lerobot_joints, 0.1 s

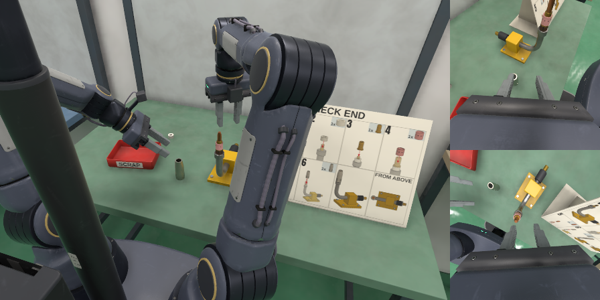R joints -39 21 -12 84 -14 81 172, 437 -73 259, 5 3 -100, 62 -79 1, 36. L joints -4 8 -7 124 41 38 78, 405 108 150, 29 -66 -69, -91 -41 0, 46. Torso joints 487. Base. Camera -227 -261 662, 78 23 -59, 29 -96 1
{"right_j1.pos": -39.4, "right_j2.pos": 21.4, "right_j3.pos": -11.8, "right_j4.pos": 84.0, "right_j5.pos": -13.7, "right_j6.pos": 81.4, "right_j7.pos": 172.4, "right_grip.pos": 33, "left_j1.pos": -4.3, "left_j2.pos": 7.6, "left_j3.pos": -6.8, "left_j4.pos": 123.8, "left_j5.pos": 40.7, "left_j6.pos": 38.3, "left_j7.pos": 78.2, "left_grip.pos": 42, "t1.pos": 486.7, "forward.pos": 0.0, "left.pos": 0.0, "turn_left.pos": 0.0}

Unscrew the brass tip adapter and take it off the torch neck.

{"right_j1.pos": -42.8, "right_j2.pos": 25.0, "right_j3.pos": -15.1, "right_j4.pos": 85.5, "right_j5.pos": -11.6, "right_j6.pos": 79.6, "right_j7.pos": 172.5, "right_grip.pos": 33, "left_j1.pos": -4.3, "left_j2.pos": 7.6, "left_j3.pos": -6.8, "left_j4.pos": 123.8, "left_j5.pos": 40.7, "left_j6.pos": 38.3, "left_j7.pos": 78.1, "left_grip.pos": 42, "t1.pos": 486.6, "forward.pos": 0.0, "left.pos": -0.2, "turn_left.pos": 0.0}
